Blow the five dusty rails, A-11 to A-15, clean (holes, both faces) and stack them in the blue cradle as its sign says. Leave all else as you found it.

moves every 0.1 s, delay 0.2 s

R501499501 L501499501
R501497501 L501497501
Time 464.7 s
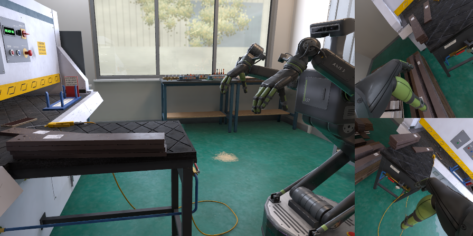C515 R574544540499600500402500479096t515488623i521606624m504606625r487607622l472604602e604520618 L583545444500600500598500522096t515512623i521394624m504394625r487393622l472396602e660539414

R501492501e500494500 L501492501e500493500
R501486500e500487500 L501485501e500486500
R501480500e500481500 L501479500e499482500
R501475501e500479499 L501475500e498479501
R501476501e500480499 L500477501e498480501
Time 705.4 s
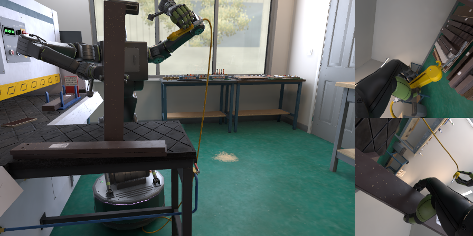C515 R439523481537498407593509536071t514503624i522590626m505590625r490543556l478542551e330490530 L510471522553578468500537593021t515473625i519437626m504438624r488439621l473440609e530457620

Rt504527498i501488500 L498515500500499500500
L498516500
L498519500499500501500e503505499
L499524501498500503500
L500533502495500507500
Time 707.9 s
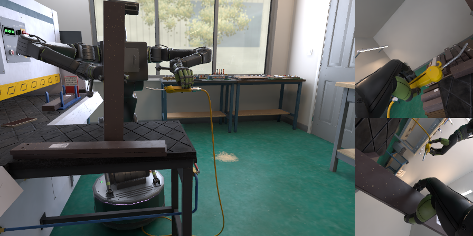C515 R439523481537498407593508537071t513503624i523589626m505590626r490543556l478542551e330490530 L509542521511577437474564573021t514474625i519437626m504438624r488439621l473440609e545507629

L499523502495500507500
L499509501
hold
R499504502 L499498500
hold
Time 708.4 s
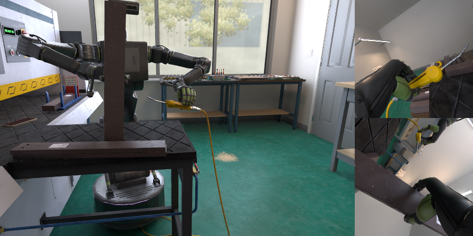C515 R439523482537498407593509537071t513503624i523589626m505590626r490543556l478542551e330490530 L510557521500571429466567566021t514474625i519437626m504438624r488439621l473440609e544516631

Rt504529498i500487500m501486498
hold
hold
hold
hold
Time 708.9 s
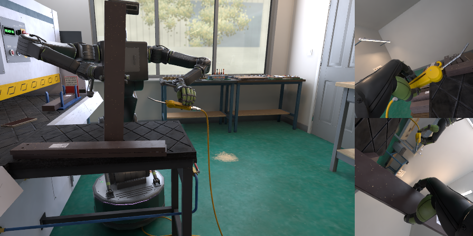C515 R439523481537498407593509537071t513503624i523589626m506590626r490543556l478542551e330490530 L510557521500571429466567566021t514474625i519437626m504438624r488439621l473440609e544516631

Rt504530497m500485498
hold
hold
hold
hold
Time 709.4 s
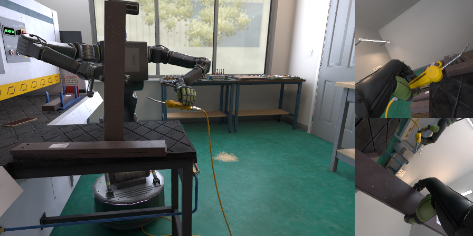C515 R439523481537498407593509537071t513503624i523589626m505590625r490543556l478542551e330490530 L510557521500571429466567566021t514474625i519437626m504438624r488439621l473440609e544516631

hold
hold
Rt503529498m501486498
Rt503528498
Ri500488500
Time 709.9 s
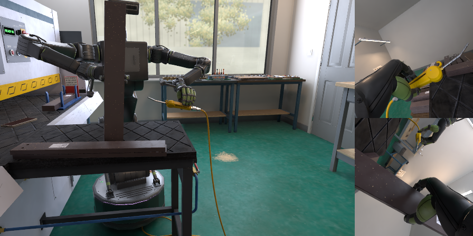C515 R439523481537498407593509537071t513503624i523589626m505590625r490543556l478542551e330490530 L510557521500571429466567566021t514474625i519437626m504438624r488439621l473440609e544516631

Rm500486498
Lt506467487i501518493m500507497r500505498
hold
hold
hold
